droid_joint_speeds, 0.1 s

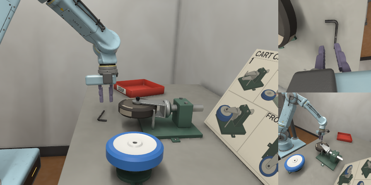R joints -58 23 -23 110 -14 59 113, 419 263 68, 5 -13 -99, -100 6 -6, 22. Torso joints 373. Base. Camera 405 -492 305, 15 95 -27, 99 -15 4

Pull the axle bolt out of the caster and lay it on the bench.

[-0.17, 0.21, -0.30, -0.44, -1.39, 0.71, -0.87, 0.69, 0.012, 0.000, 0.000, 0.00]
